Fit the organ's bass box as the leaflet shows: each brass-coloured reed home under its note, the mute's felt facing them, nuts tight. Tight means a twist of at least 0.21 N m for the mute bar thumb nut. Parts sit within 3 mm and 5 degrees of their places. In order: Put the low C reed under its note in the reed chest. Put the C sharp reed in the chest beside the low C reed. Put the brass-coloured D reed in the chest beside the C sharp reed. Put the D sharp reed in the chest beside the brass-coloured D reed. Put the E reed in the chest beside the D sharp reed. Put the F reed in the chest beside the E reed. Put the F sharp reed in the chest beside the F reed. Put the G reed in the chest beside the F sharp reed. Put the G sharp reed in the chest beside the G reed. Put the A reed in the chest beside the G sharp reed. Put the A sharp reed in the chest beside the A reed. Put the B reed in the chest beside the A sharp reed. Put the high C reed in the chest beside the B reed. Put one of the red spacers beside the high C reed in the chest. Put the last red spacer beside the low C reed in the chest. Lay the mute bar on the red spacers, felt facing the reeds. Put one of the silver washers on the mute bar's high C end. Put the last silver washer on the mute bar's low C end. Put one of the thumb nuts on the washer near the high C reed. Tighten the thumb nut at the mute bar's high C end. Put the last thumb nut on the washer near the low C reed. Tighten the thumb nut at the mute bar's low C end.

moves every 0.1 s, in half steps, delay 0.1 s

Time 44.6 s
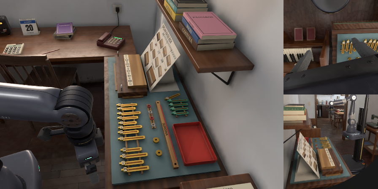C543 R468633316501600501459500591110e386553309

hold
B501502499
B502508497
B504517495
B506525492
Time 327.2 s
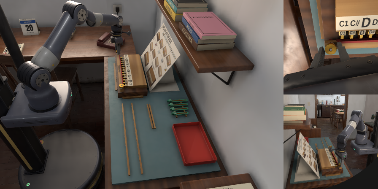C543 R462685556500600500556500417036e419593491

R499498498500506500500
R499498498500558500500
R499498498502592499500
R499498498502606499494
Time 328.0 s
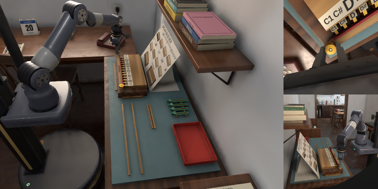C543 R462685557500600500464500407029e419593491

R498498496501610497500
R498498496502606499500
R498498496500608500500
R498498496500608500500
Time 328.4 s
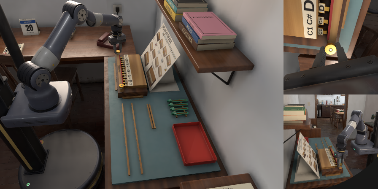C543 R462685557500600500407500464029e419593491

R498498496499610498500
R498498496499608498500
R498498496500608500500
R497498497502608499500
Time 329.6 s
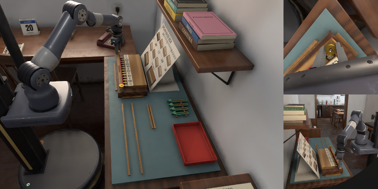C543 R462685556501600500550500587029e419593491

R497498497502610499500
R497498499502608499500
R497498499502608499500
R497498499500608500500
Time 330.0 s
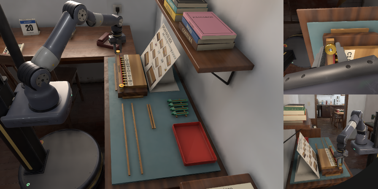C543 R462685556500600500597500522029e419593491

R497498499499602498500
R497498499499562498500
R497498499502522499500
hold
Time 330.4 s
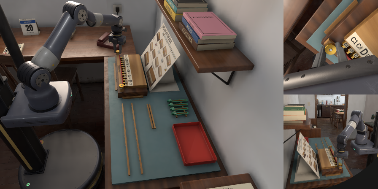C543 R462685556500600500593500464029e419593491

hold
R497498499500488500510
R497498499500470500507
R499498498500438500500
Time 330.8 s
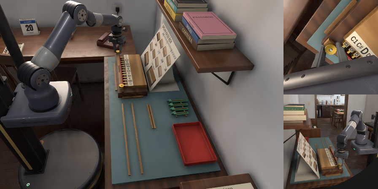C543 R462685557500600500595500470037e419593491

R500498496500408500500
R500498496500396500500
R499498498498392501500
R499498498498392501500
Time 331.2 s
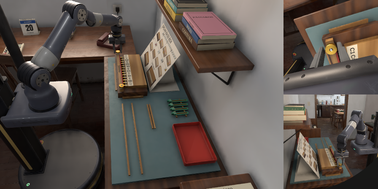C543 R462685556501600500593499537036e419593491

R499498498501392502500
R499498498501394502500
R499498498498394501500
R497498499498390501500
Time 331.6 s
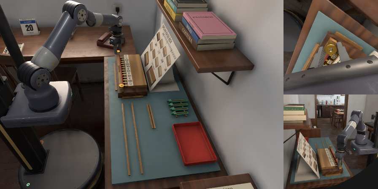C543 R462685556500600500536500593036e419593491

R499498498501392502500
R499498498501394502500
R499498498500392500500
R497498499500392500500
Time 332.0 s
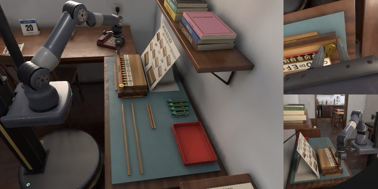C543 R462685556500600500456500590036e419593491

R499498498500390500500
R499498498498390501500
R498498496498394501500
R498500496500392500500
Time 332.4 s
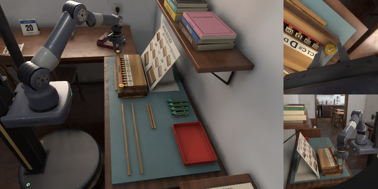C543 R462685556500600500404500528036e419593491

R499498498501392502500
R499498498500394500500
R499498498500392500500
R499498498498392501500
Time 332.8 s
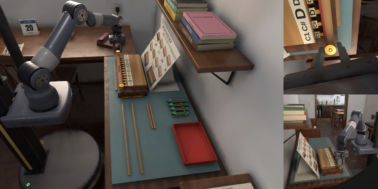C543 R462685556501600500414501449036e419593491

R499498498498392501500
R499498498500392500500
R499498498501392502500
R499498498501394502500
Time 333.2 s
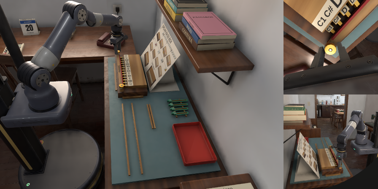C543 R462685556500600500479500402036e419593491

R499498498500392500500
R499498498500394500500
R497498499500402500489
hold
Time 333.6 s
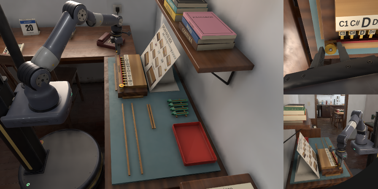C543 R462685556500600500556500417035e419593491

R499498498500506500500
R499498498500558500500
R499498498500592500500
R498498496502604499496
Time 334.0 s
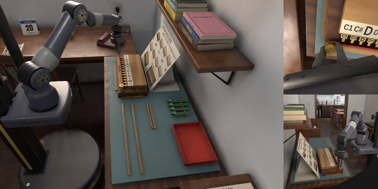C543 R462685556500600500542500409027e419593491

R498498496501606497500
R498498496500608500500
R498498496500608500500
R498498496500608500500
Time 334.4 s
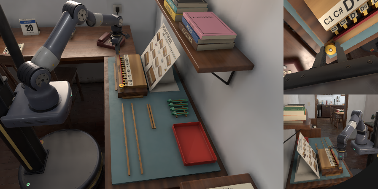C543 R462685556500600500464500407027e419593491

R498498496499610498500
R498498496499610498500
R498498496502606499500
R498498496502608499500
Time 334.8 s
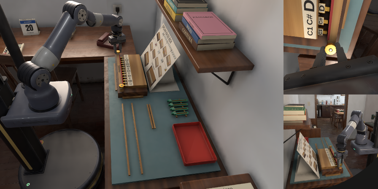C543 R462685556500600500407500463027e419593491

R498498496500610500500
R497498497499610498500
R497498497499606498500
R497498497500608500500
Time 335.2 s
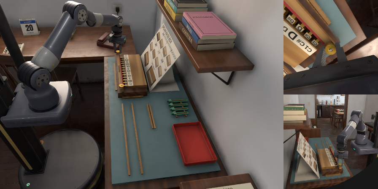C543 R462685556500600500410500544027e419593491

R498498496500608500500
R498498496500608500500
R497498497501608497500
R497498497501606497500
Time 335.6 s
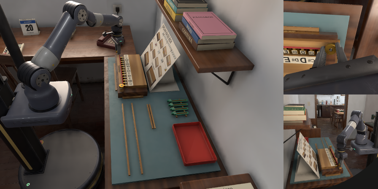C543 R462685556500600500471500596027e419593491

R497498497500608500500
R497498497500606500500
R497498497500608500500
R497498497502608499500
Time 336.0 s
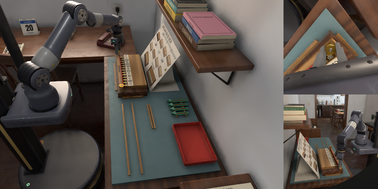C543 R462685556500600500551500586027e419593491

R497498497502606499500
R497498497500608500500
R497498497500608500500
R497498497499606498500
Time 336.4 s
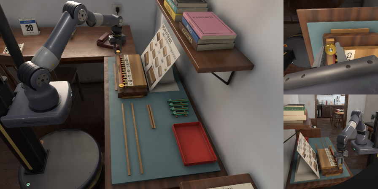C543 R462685556500600500598500522027e419593491

R497498497499602498500
R497498497500562500500
hold
hold
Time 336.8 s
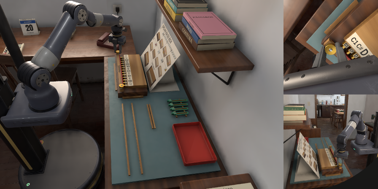C543 R462685556500600500593500464027e419593491

hold
R497498497500488500510
R497498497500470500509
R499498498500438500500
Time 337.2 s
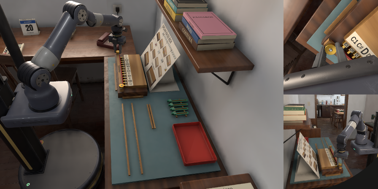C543 R462686556500600500595500470033e419593491

R499498498500408500500
R499500498500394500500
R499498498500390500500
R499498498501392502500
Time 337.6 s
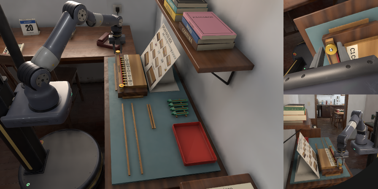C543 R462686556501600500593499537036e419593491

R499498498501392502500
R499498498500392500500
R499498498498394501500
R499498498498394501500
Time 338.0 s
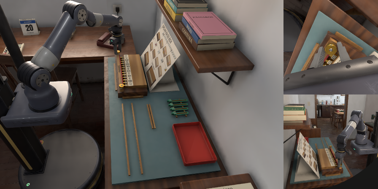C543 R462685556500600500536500593036e419593491

R499498498500392500500
R497498499501392502500
R499498498499390503500
R499498498500394500500
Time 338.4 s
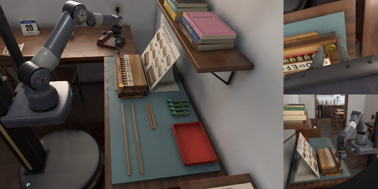C543 R462686556500600500455500589036e419593491

R499498498500394500500
R498498496500390500500
R499498498500392500500
R499498498500394500500
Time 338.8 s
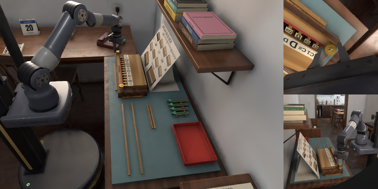C543 R462686556500600500404500528036e419593491

R499498498498394501500
R499498498498392501500
R499498498500392500500
R498498496501394502500
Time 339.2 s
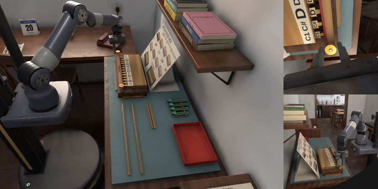C543 R462685556500600500414500449036e419593491

R499498498500392500500
R499498498500392500500
R497498499498394501500
R499498498498394501500
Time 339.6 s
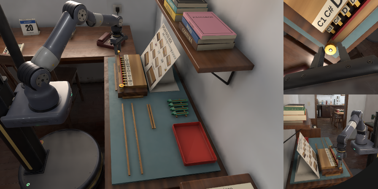C543 R462685556500600500479500402036e419593491

R499500498500392500500
R499498498501392502500
R499498498501400502489
R499498498500450500500
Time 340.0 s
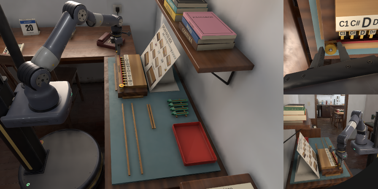C543 R462685556500600500556500417036e419593491

R499498498500506500500
R499498498500558500500
R499498498501592497500
R499498498501606497494
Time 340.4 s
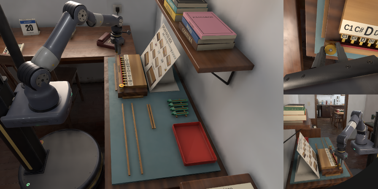C543 R462686556500600500533500406029e419593491

R499498498500608500500
R498498496500610500500
R498498496501608497500
R498498496501608497500
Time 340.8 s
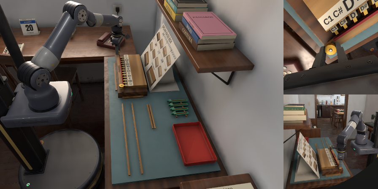C543 R462686556500600500462500407029e419593491

R498498496500606500500
R498498496500606500500
R498498496500606500500
R498498496502610499500
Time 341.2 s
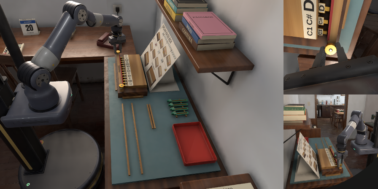C543 R462686556500600500407500464029e419593491

R498498496502608499500
R497498497500610500500
R497498497500610500500
R497498497500608500500
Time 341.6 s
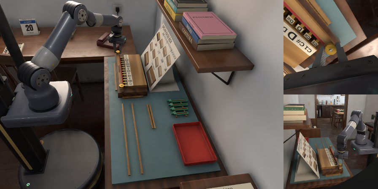C543 R462686556500600500411500545029e419593491

R497498497500606500500
R498498496499608498500
R499498498499608498500
R499498498502608499500
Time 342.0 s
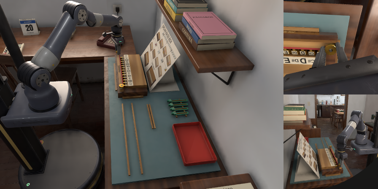C543 R462686556500600500471500596029e419593491

R499498498502606499500
R498498496500608500500
R498498496499608498500
R498498496499606498500
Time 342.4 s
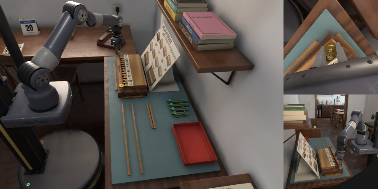C543 R462686556500600500551500586027e419593491

R498498496500608500500
R498498496502610499500
R498498496501610497500
R499498498500486500500
